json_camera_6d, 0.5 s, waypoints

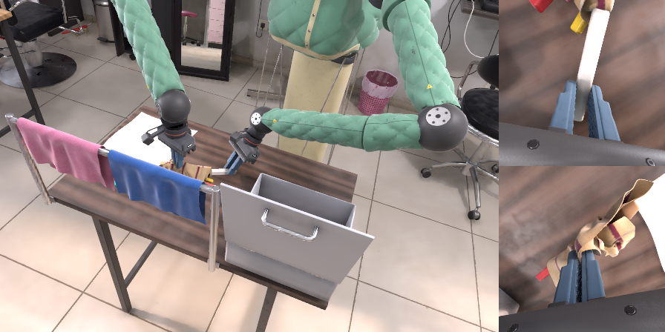R -215 -9 1090, -8 71 70, -76 -50 42, 3. L -68 11 1225, -54 75 38, -47 -64 60, 15. Camera 1653, 10 -72 -69
{"right": {"position": [-0.215, -0.009, 1.090], "rotation": [-0.649, 0.493, -0.580, -0.756, -0.502, 0.419], "gripper": 0.003}, "left": {"position": [-0.068, 0.011, 1.225], "rotation": [-0.695, -0.145, -0.704, -0.474, -0.644, 0.601], "gripper": 0.015}}

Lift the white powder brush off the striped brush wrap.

{"right": {"position": [-0.226, -0.012, 1.079], "rotation": [-0.647, 0.481, -0.591, -0.756, -0.505, 0.416], "gripper": 0.004}, "left": {"position": [-0.064, 0.013, 1.230], "rotation": [-0.710, -0.127, -0.692, -0.471, -0.645, 0.602], "gripper": 0.008}}
